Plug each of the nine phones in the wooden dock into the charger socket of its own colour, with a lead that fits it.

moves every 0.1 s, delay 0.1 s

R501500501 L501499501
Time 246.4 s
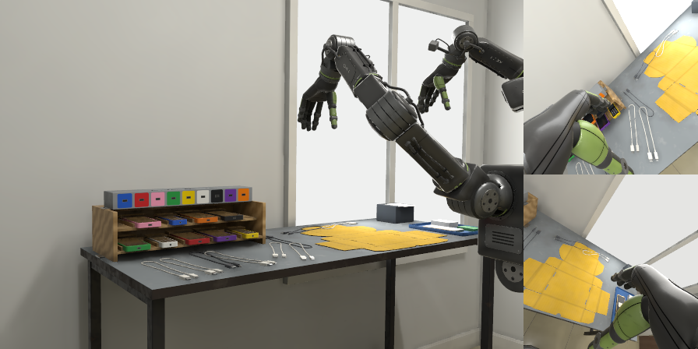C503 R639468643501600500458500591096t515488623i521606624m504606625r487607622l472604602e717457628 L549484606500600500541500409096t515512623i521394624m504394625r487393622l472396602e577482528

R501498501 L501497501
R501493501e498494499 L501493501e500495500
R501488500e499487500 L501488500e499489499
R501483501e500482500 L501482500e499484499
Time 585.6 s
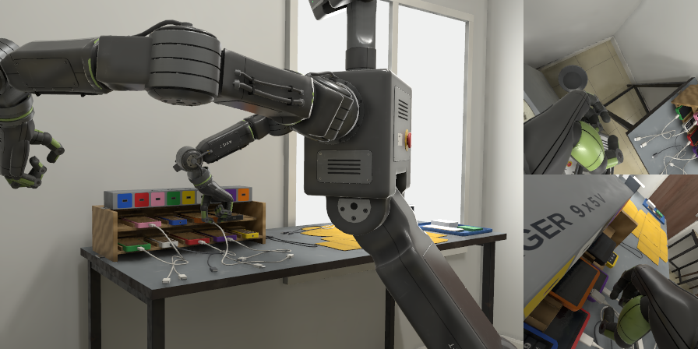C503 R471557623496600500580503560004t518533606i518561607m507543573r490540566l479539559e519478625 L411511471542541581564423506012t517472606i517434607m506457574r490460566l478461560e481476410

Rt500500501i500500501m500500501r500500501
Rt500504498i501495498m500500499r500500499l500500499
Rt500499501i500502501m500500501r500500501l500500501
Rl500500501
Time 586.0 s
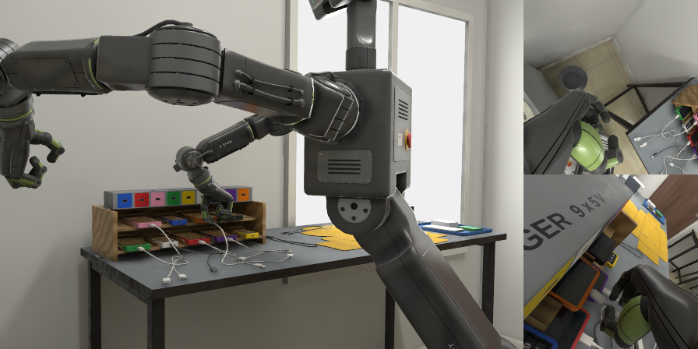C503 R471557623496600500580503560000t518536605i519558607m507543573r490540566l478539559e519478625 L412511471542541581564423506012t517472606i517434607m506457574r490460566l478461560e481476410

Ri499503501
hold
hold
R501500500505500504500
R501501500510501507500
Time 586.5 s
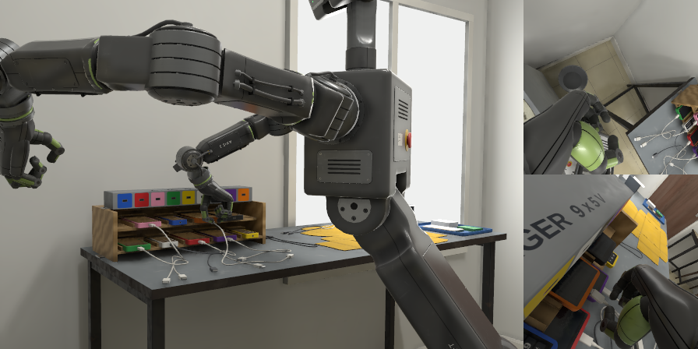C503 R471557623496600500580503560003t518534606i518561608m507543574r490540567l478539560e519478625 L411511471542541581564423506012t517472606i517434607m506457574r490460566l478461560e481476410

R501501500512501508500e497494496
R501501500512500508500
R501502500512500508500
R502502501512501508500
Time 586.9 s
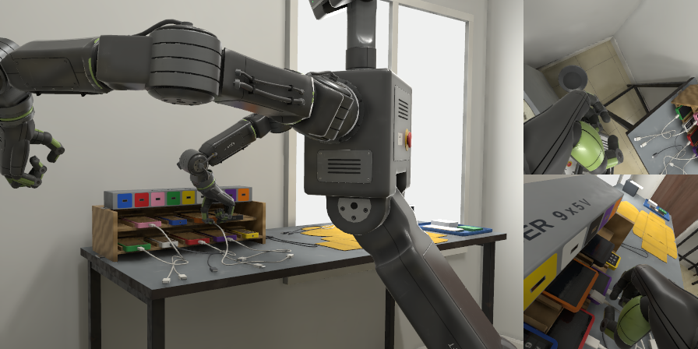C503 R470558624484597519580502560003t518534606i518561608m507543574r490540567l478539560e518476624 L412511471542541581564423506012t517472606i517434607m506457574r490460566l478461560e481476410

R501502500512501508500
R501502500512501508500
hold
R501500500502500501500
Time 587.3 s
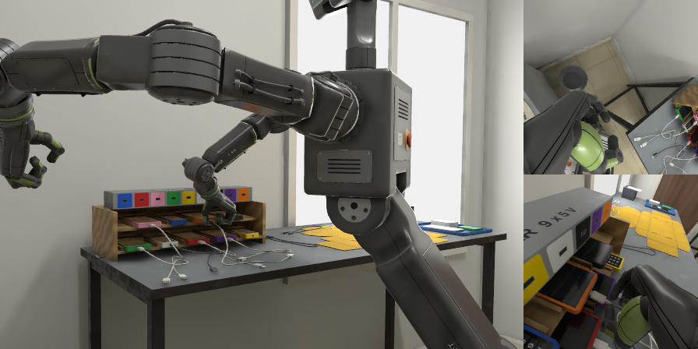C503 R470559624473589536581501559003t518534606i518561608m507543574r490540567l478539560e516476622 L411511471542541581564423506012t517472606i517434607m506457574r490460566l478461560e481476410

hold
Rt500505500i501495500
hold
Ri501495500
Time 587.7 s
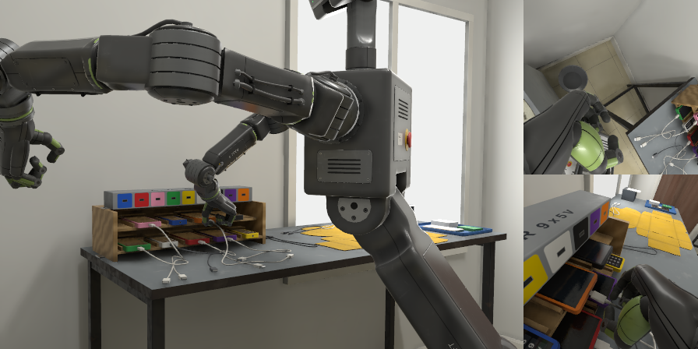C503 R470559624473589536581500559000t518536606i519558608m507543574r490540567l478539560e516476621 L411511471542541581564423506012t517472606i517434607m506457574r490460566l478461560e481476410

Ri500495500
Ri500495500
Rt500496500i501495499
Ri501495499
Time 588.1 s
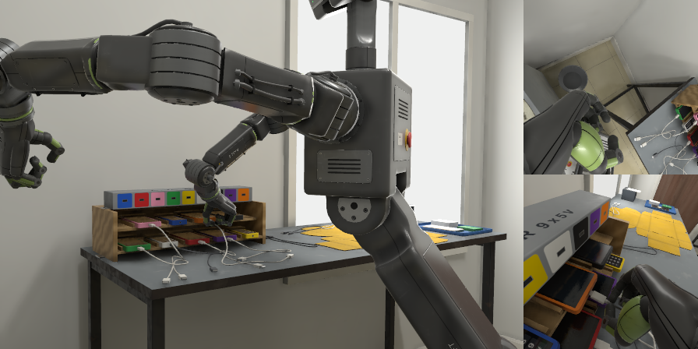C503 R470559624473589536581500559000t518538607i519553608m507543574r490540567l478539560e516476621 L412511471542541581564423506012t517472606i517434607m506457574r490460566l478461560e481476410

Ri501495499
Rt500504499i500498499r500500499l501500499
Rt500510496i501495496m500500497r500500497l501500498
Rt501514494i502491493l501500497
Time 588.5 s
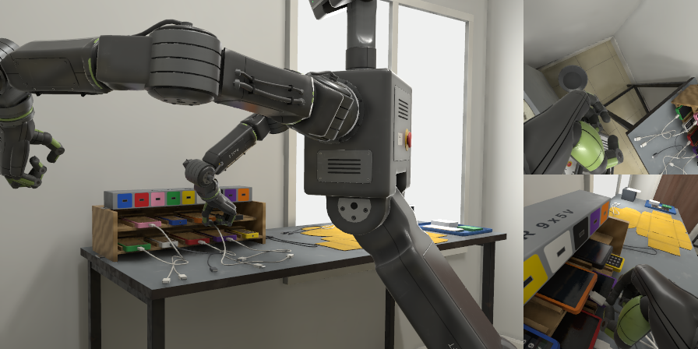C503 R470559624473589536581500559000t518536606i520550608m507543574r490540566l479539559e516476621 L411511471542541581564423506012t517472606i517434607m506457574r490460566l478461560e481476410

Rm500500497r500500497
R501498502t501512494m500500497r500500497l501500497
R500496503m500500497r500500497
R498496505m500500497r500500497l501500498
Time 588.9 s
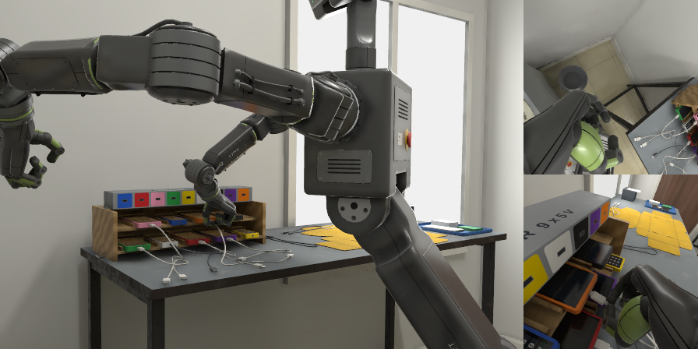C503 R469559624473589536581500559000t518538606i519550608m507543570r490540563l479539556e516476622 L411511471542541581564423506012t517472606i517434607m506457574r490460566l478461560e481476410

R496496506i502490493m500500497r500500497l500500498
R494497508m500500497l500500498
R493498510m500500497r500501497l500501498
R493499512m500500497
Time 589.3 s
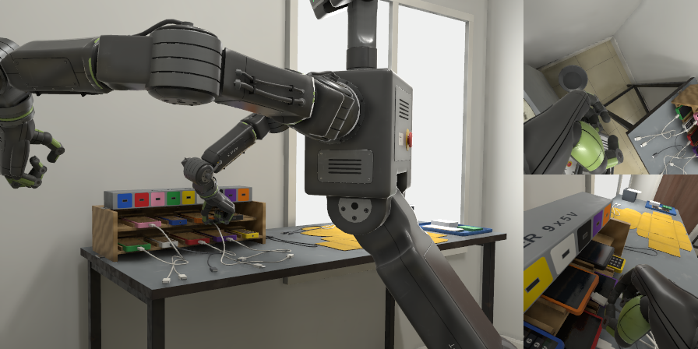C503 R468558625474590536581500559000t518538606i520550607m507543566r491540559l479539553e516476621 L412511471542541581564423506012t517472606i517434607m506457574r490460566l478461560e480476410

R492498514m500501498l500501499
R492498514m500501498r499501499l500501499
R493498513m500501499
Rr499501499l500501499
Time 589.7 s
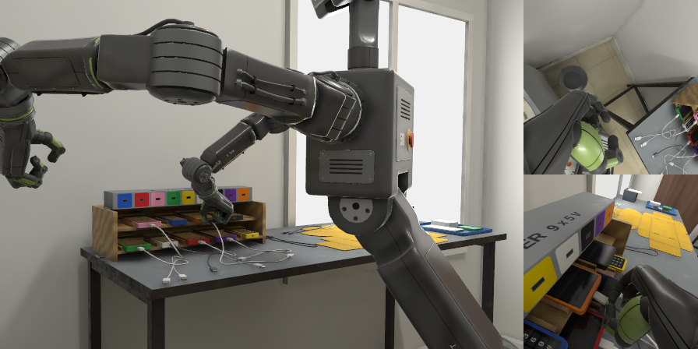C503 R468558625474590535580500559000t517538606i520550607m507544563r490541557l479540552e515477621 L412511471542541581564423506012t517472606i517434607m506457574r490460566l478461560e480476410

Rr500501499
Rr500502499
R495498511
R499498507
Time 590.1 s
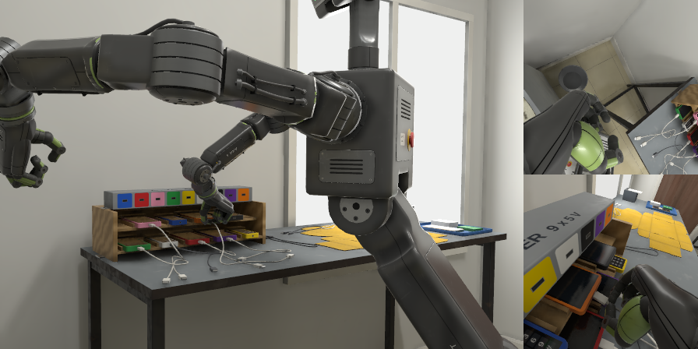C503 R468558625474590536580500559000t517538606i520550607m507545563r490542556l478541551e515477621 L412511471542541581564424506012t517472606i517434607m506457574r490460566l478461560e480476410

R502499504
R504499502
R505498501t501510495i501492495m500500501
Rt501503498i500500498m500499505r500498503l500500503
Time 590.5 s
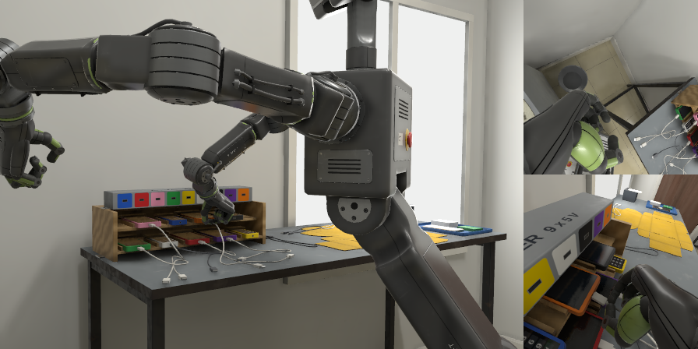C503 R468558625473589536581500559000t517538606i520550607m507545563r490543556l478541551e516476622 L411511472542541581564423506012t517472606i517434607m506457574r490460566l478461560e480476410

Rt500495500i498509500m499501507r500499505l501498507
Rt500493500i498512500m499499509r500498506l500499505
R501499501t500492501i498512501m500498505l500499503
Ri499506501m500499504r500500502l500500502
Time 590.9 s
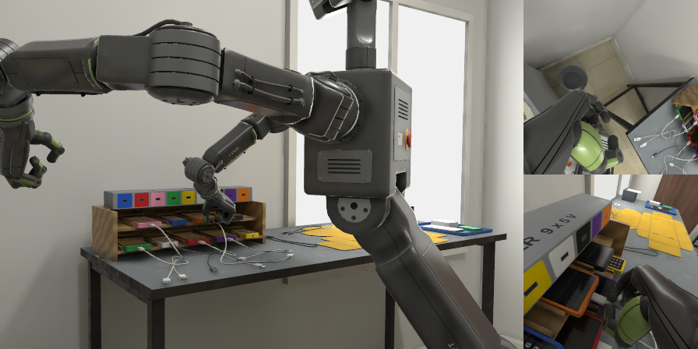C503 R469558626473589536581500559004t518533606i518560607m506544572r490541562l478540557e516476622 L411511472542541581564423506012t517472606i517434607m506457574r490460566l478461560e480476410

Rt500498500r500500502
Ri500499500r500500502
R502497499t500501500r500500502l500500501
R504493497r500500502
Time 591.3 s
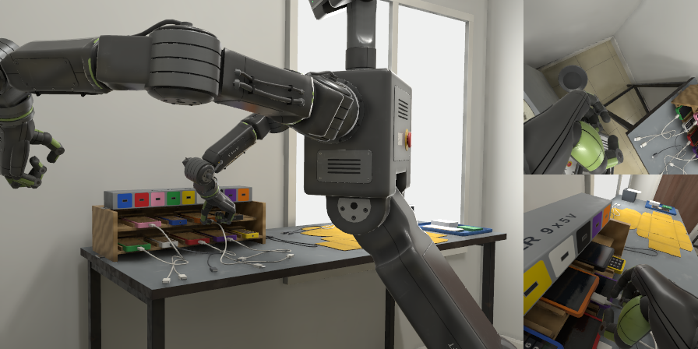C503 R469558625473589536581500559009t518530606i518564608m506543574r490541564l478540558e516475622 L411511471542541581564423506012t517472606i517434607m506457574r490460566l478461560e481476410

R505490495
R507490493l501499501
R507493494
R504496497
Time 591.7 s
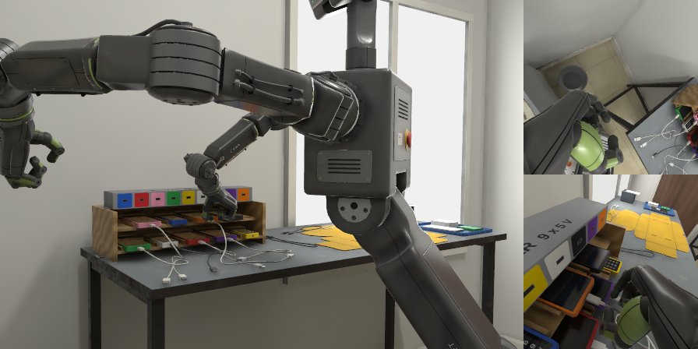C503 R471555623473589536581500559008t518531606i518563608m506543574r490541566l478539559e517473622 L412511471542541581564423506012t517472606i517434607m506457574r490460566l478461560e481476410

hold
hold
R499504504
R497508507
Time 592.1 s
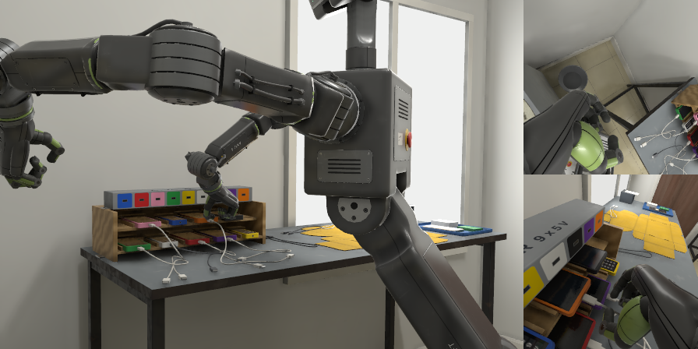C503 R471554622473589536581500559007t518531606i518563608m506543574r490541566l479539560e517473622 L411511471542541581564423506012t517472606i517434607m506457574r490460566l478461560e481476410

R496509508
R496509507
R498505504
hold
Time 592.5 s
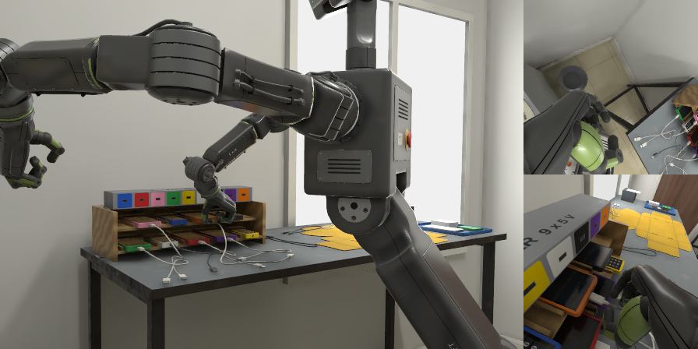C503 R469558625473589536581500559007t518531606i518563608m506543574r490541566l479539560e516476622 L411511471542541581564423506012t517472606i517434607m506457574r490460566l478461560e481476410

hold
R502499500500501500500t500504500i501495500
hold
Rt500504500i501495500
Ri500495500
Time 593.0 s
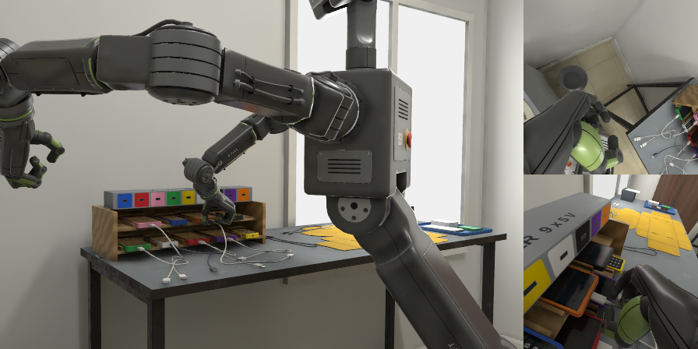C503 R469558625474589537581500558003t518534606i519560608m506543574r490541566l479539560e516476622 L412511471542541581564423506012t517472606i517434607m506457574r490460566l478461560e481476410

Ri500495500
Rt500497500i500495500
Rt500496500i501495500
Rt500502499i500498499l500500499
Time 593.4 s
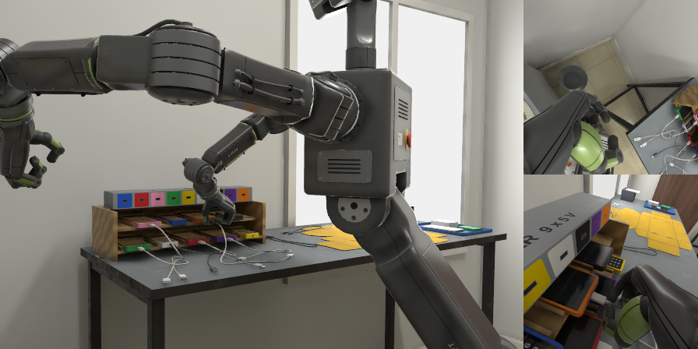C503 R469558625474589537581500558000t518535606i519554608m506543574r490541566l479539560e516476622 L411511471542541581564423506012t517472606i517434607m506457574r490460566l478461560e481476410

Rt500504500i501496499l500501500
Ri501495499l500501500
R500499502t500504500
R498498504t500505500
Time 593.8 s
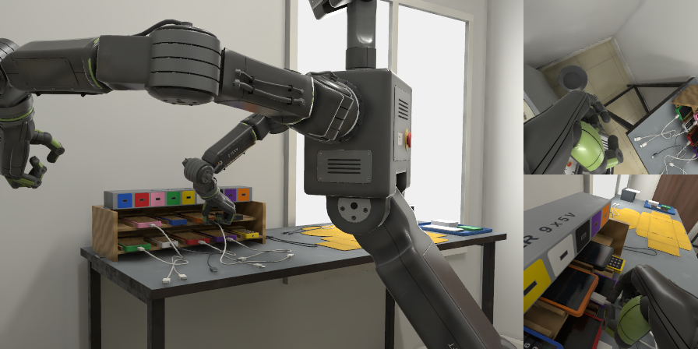C503 R469558625474589537581500558000t517536607i520551608m506543574r490541566l479540560e516476622 L411511471542541581564423506012t517472606i517434607m506457574r490460566l478461560e481476410

R496498505t501503498i500497497l500499500
R494498507t501507496i501492495m500500498r500500498l500500498
R493499509t502511494i502489492m500500497r500500497
R492499510i502489493m500500497l501501497
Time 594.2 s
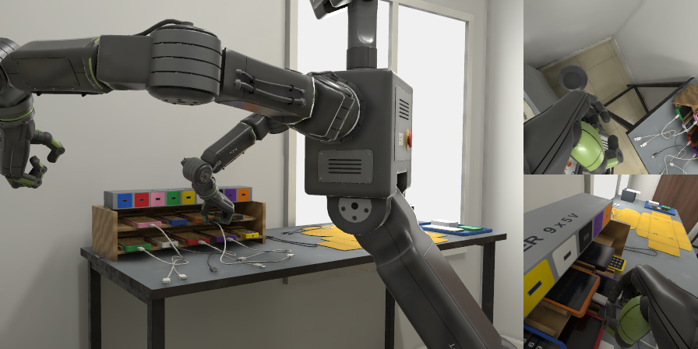C503 R468558626474590536581500558000t517538606i519550608m506543574r490541565l478539559e516477621 L412511471542541581564423506012t517472606i517434607m506457574r490460566l478461560e480476410

R493499511m500500497r500500497
R494499511m500500497r500500497l501501498
R494500511m500500497l500500498
R493500510m500500497r500500497l500500498
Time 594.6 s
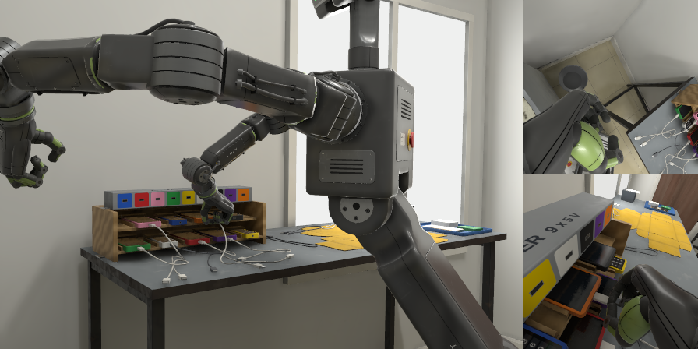C503 R468558626474590536581500558000t516540605i520549606m506544569r490541561l479541556e515477621 L412511471542541581564423506012t517472606i517434607m506457574r490460566l478461560e480476410

R492499509m500500497l500500498
R491498509m500500497r500501497l500501498
R491497509m500500497l500501498
R493496510r500501498l500501498
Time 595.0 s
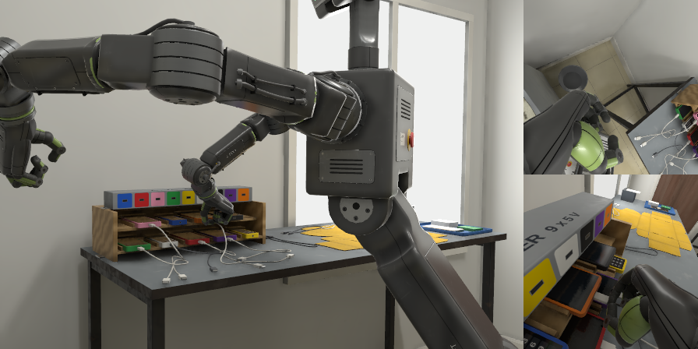C503 R468559626474589536581500558000t516540605i520549606m506544566r490541559l479541553e515477621 L412511471542541581564424506012t517472606i517434607m506457574r490460566l478461560e480476410

Rm500501498
R492498510r499501499
Rm500501499l500500499
Rr499501499
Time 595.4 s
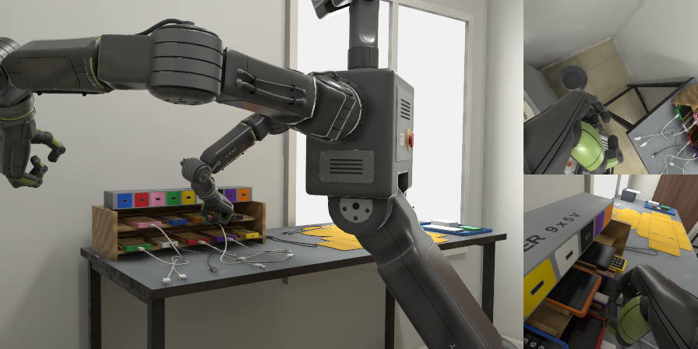C503 R468558626474590536581500558000t516540605i520549606m506545563r490543556l478542551e515477621 L412511471542541581564424506012t517472606i517434607m506457574r490460566l478461560e480476410

Rr500501499
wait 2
R496498507
R500498504
R502498502
R503498500
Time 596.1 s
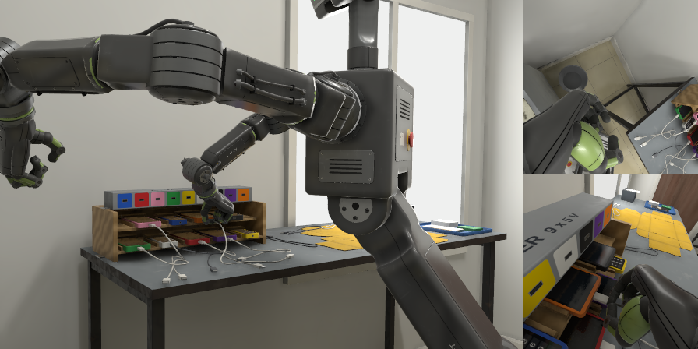C503 R468558626474589537581500558000t516540605i520549606m506545563r490543556l478542551e516477622 L412511471542541581564423506012t517472606i517434607m506457574r490460566l478461560e480476410

R503498500t502505497i500496497m500500503r500499502l500499501
Rt502497500i499506500m500499506r500498506l501498505
Rt502492502i498514501m500499509l500499506
Rt501492502i498513501m500499507r500499508l501499507
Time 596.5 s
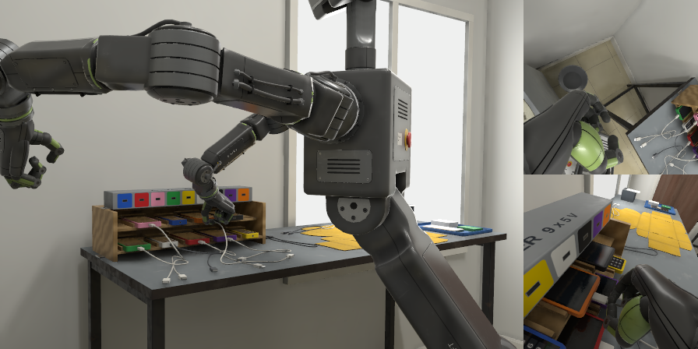C503 R469558626474589537581500558000t516538605i519551607m506544566r490542558l478541552e516476622 L411511472542541581564423506012t517472606i517434607m506457574r490460566l478461560e480476410

Rt501493501i499509501m500500505
Rt500497500i500503500r500499503l501499503
Rm500500502r500500501
R502498500t500501500i500499500
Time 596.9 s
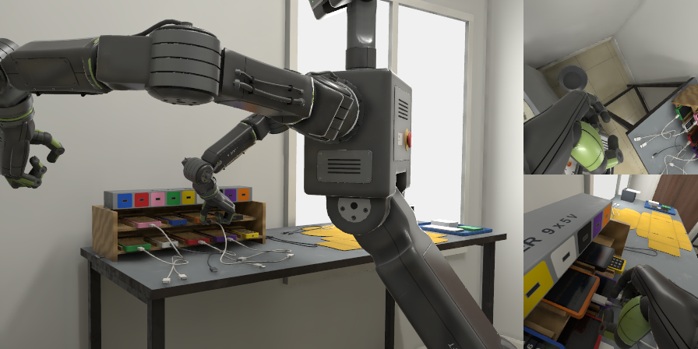C503 R469558626474589537581500558009t518530607i518564608m506544573r490540566l479539560e516476622 L411511472542541581564423506012t517472606i517434607m506457574r490460566l478461560e481476410

R503495498
R504492496
R506490493
R507490492
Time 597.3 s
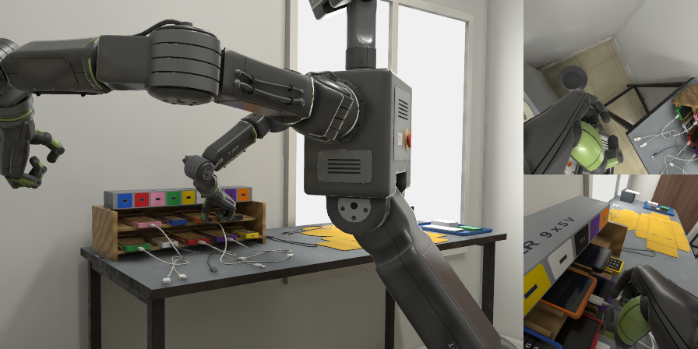C503 R470556624474589537581500558008t518531607i518563608m506543574r490540566l479539560e516475622 L411511471542541581564423506012t517472606i517434607m506457574r490460566l478461560e481476410

R505494495
hold
hold
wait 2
R507497492e498496497
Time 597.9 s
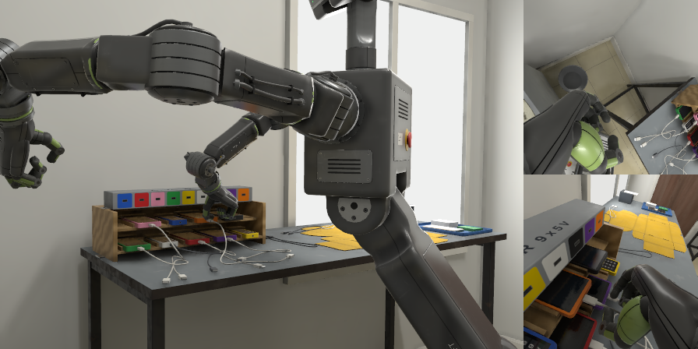C503 R471554623474589537581500558008t518531607i518563608m506543574r490540566l479539560e517473622 L411511471542541581564423506012t517472606i517434607m506457574r490460566l478461560e481476410

R513494483500499501500e498492496
R512491481500497501500
R506490483500494500500t499494500i499506500
R494486489500485500500t497481504i497518503
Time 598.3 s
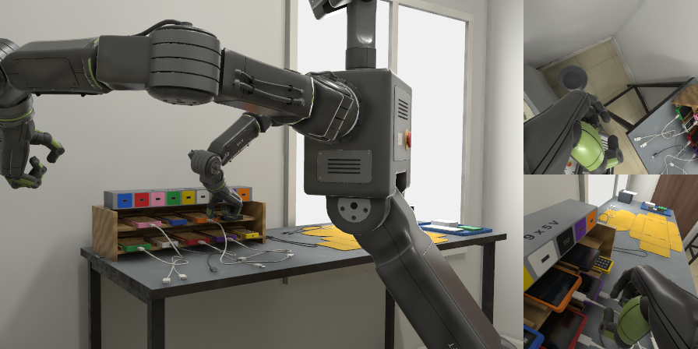C503 R475552617472589536580500560008t518531607i518563608m506543574r490540566l479539560e517470622 L412511471542541581564423506012t517472606i517434607m506457574r490460566l478461560e481476410

R482483495500476500500t497480512i497524516
R476481499500472500500t498480516i498517516
R474480501500471500500t500488512
R473480501500471500500t502495506i501503503
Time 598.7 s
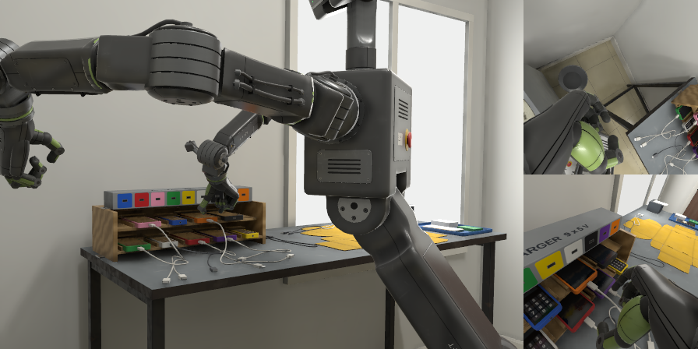C503 R467545613463589526557500582041t515510619i514588623m506543574r490540566l479539560e518464621 L411511471542541581564423506012t517472606i517434607m506457574r490460566l478461560e481476410

R472480501500471500500t500498502
R472480501500470500500t500499500e515493512
R472480502500471501500t499499500e518499517
R472479502500471501500
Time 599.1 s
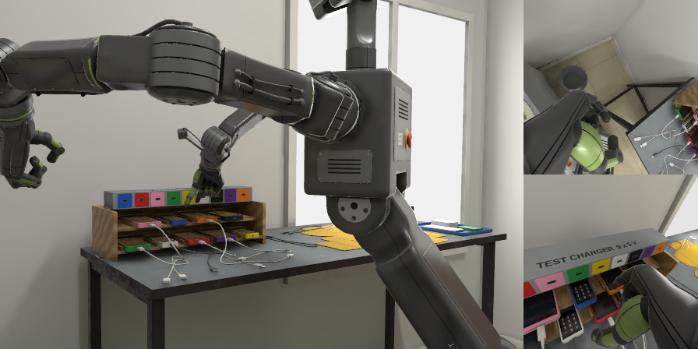C503 R454537612456589507515500599049t516504625i515591625m506543574r490540566l479539560e524459625 L412511471542541581564423506012t517472606i517434607m506457574r490460566l478461560e481476410

R472480502500471501500
R471480501500471501500
R470481501500471500500
R469485501499470500500
